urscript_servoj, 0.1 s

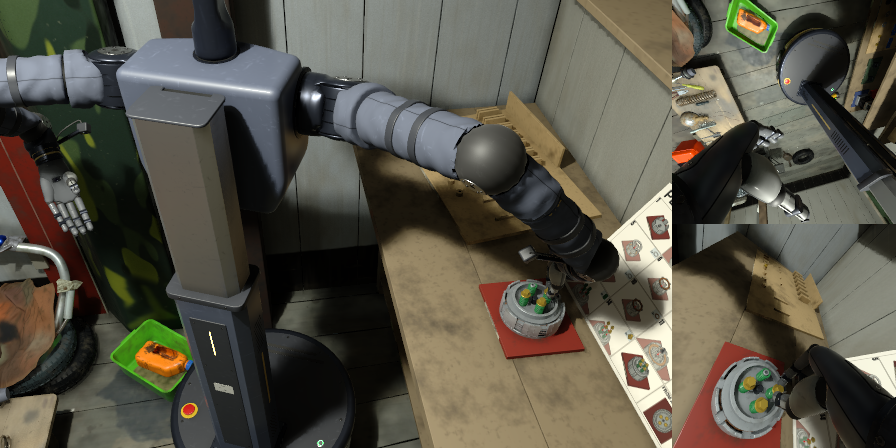R joints 65 134 -123 88 -5 43 69, 49 -652 895, 0 1 -100, 100 7 0, 1, tips 15 35 124, 16 57 126, 6 45 62, -10 43 56, -22 42 51. L joints 75 122 -126 118 105 -81 37, 11 377 912, -63 -77 -9, -1 -11 99, 96, tips 15 12 123, 21 -106 124, 4 -106 125, -13 -107 122, -28 -104 102. Torso joints 731. Base. Camera -802 -437 1798, 70 19 -69, 25 -97 -1
servoj([1.1364, 2.3373, -2.1535, 1.5324, -0.0959, 0.7441, 1.2000]) # right
rq_move(252) # right
set_thumb([0.015, 0.035, 0.124]) # right
set_index([0.016, 0.057, 0.126]) # right
set_middle([0.006, 0.045, 0.062]) # right
set_ring([-0.010, 0.043, 0.056]) # right
set_little([-0.022, 0.042, 0.051]) # right
servoj([1.3146, 2.1373, -2.2005, 2.0649, 1.8409, -1.4224, 0.6465]) # left
rq_move(0) # left
set_thumb([0.015, 0.012, 0.123]) # left
set_index([0.021, -0.106, 0.124]) # left
set_middle([0.004, -0.106, 0.125]) # left
set_ring([-0.013, -0.107, 0.122]) # left
set_little([-0.028, -0.104, 0.102]) # left
set_torso([0.731])
set_base([0.000, 0.000, 0.0000])

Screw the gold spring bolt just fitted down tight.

servoj([1.1412, 2.3340, -2.1550, 1.5224, -0.1042, 0.7584, 1.1838]) # right
rq_move(255) # right
set_thumb([0.015, 0.036, 0.124]) # right
set_index([0.016, 0.056, 0.125]) # right
set_ring([-0.010, 0.043, 0.055]) # right
set_little([-0.021, 0.041, 0.051]) # right
servoj([1.3141, 2.1385, -2.2000, 2.0670, 1.8401, -1.4221, 0.6478]) # left
set_base([0.000, 0.000, 0.0002])
